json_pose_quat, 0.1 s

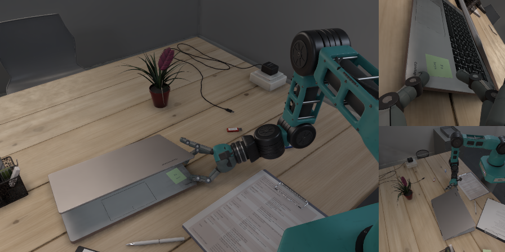R 445 255 39, 15 93 -35, 75 12 65, 32, tips 0 -23 121, 19 83 111, 0 24 123, -19 83 111. Camera -127 442 676, 74 -23 -63, -29 -96 1
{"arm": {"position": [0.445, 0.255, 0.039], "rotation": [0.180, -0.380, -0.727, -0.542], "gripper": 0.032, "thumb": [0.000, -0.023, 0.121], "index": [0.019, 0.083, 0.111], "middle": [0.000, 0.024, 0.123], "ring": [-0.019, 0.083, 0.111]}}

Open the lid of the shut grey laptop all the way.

{"arm": {"position": [0.442, 0.257, 0.040], "rotation": [0.188, -0.387, -0.727, -0.535], "gripper": 0.000, "thumb": [0.000, -0.015, 0.119], "index": [0.019, 0.084, 0.110], "middle": [0.000, 0.010, 0.118], "ring": [-0.019, 0.084, 0.110]}}
